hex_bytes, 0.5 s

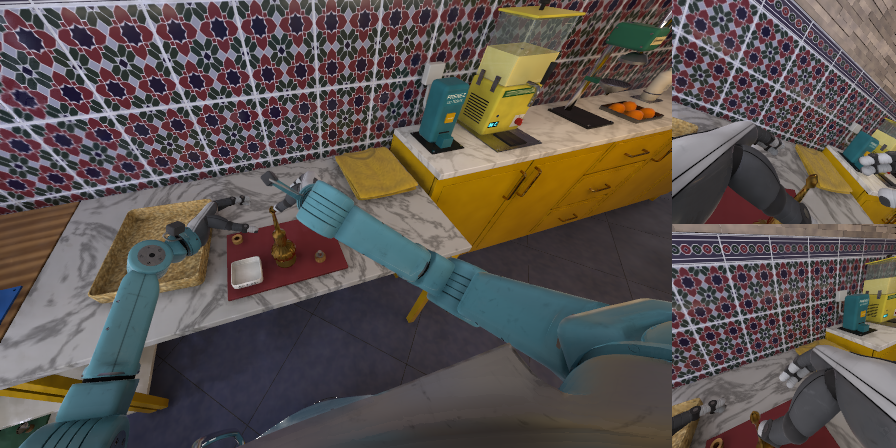R -113 374 415, -67 67 31, 42 0 91, 60, tips 15 10 124, 21 85 125, 4 85 125. L -220 434 418, 88 31 37, 38 0 -92, 96, tips 15 10 124, 21 -103 125, 4 -103 125. Base. Camera 1489, 0 75 66, 100 0 0

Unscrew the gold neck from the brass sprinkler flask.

63F80699C8117F18156048008008008008008008008008005BC7FE8B57FC7F97F3000800800800800800800800800800800800800
